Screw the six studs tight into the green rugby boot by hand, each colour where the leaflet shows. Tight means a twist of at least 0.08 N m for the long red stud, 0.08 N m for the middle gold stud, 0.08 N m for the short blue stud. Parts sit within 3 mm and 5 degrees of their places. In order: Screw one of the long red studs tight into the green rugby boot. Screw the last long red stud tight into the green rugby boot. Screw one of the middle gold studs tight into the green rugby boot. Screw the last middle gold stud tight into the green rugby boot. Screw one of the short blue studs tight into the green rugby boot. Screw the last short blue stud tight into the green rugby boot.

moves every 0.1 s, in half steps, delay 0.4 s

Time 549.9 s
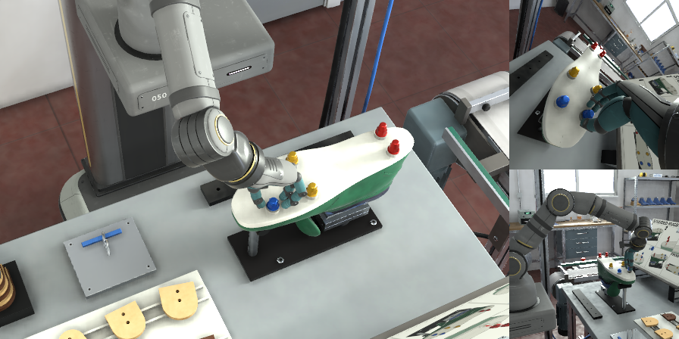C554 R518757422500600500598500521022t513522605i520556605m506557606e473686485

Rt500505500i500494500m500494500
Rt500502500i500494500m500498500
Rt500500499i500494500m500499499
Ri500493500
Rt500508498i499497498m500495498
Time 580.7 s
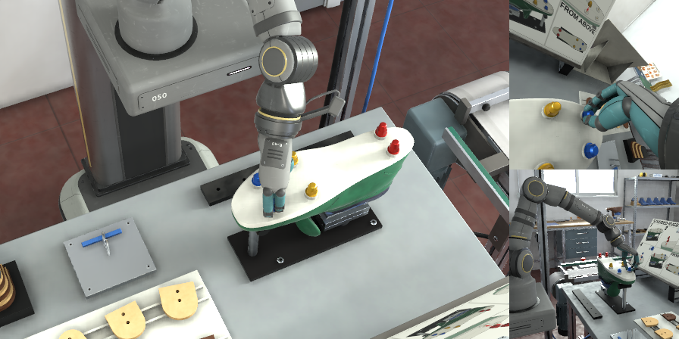C554 R518758422500600500474500404006t512528604i520545605m507550606e494679513

R500500500502544500500
R500502500502544500500t508520492i498495498m495483491
R500502500500544500500
R500502500500546500500
R498502500500546498500t510521492i499496498m495482490
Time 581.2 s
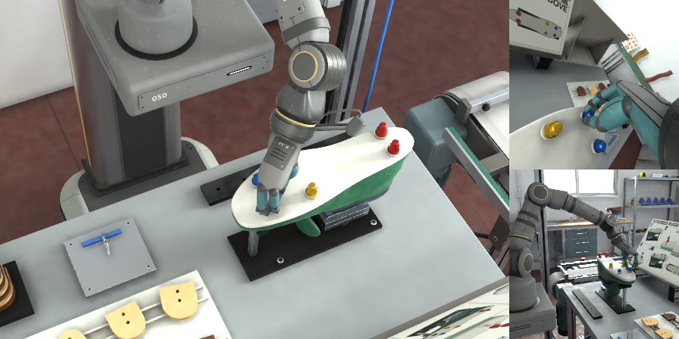C554 R518757421500600500441500419006t510528604i520544605m509550606e503685512

R498502500502546498500
R498502500502546498500
R498502500502546500500t512521492i499497499m498483491
R498502500500536500500
R498502500500522500500
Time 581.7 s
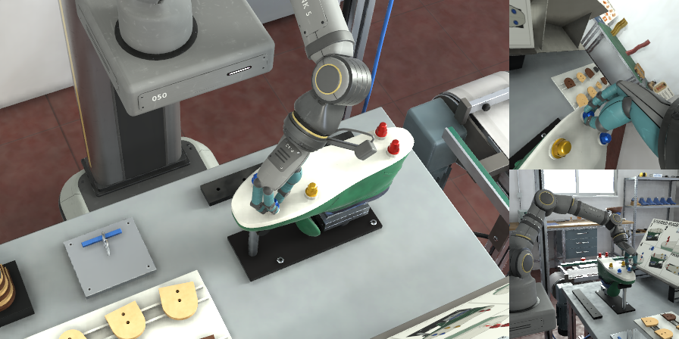C554 R518757421500600499417499445006t509528604i520543604m507550606e509691507

hold
hold
Rt514521492i499498499m497481490
hold
R498502500t508511497i499499500m498490496
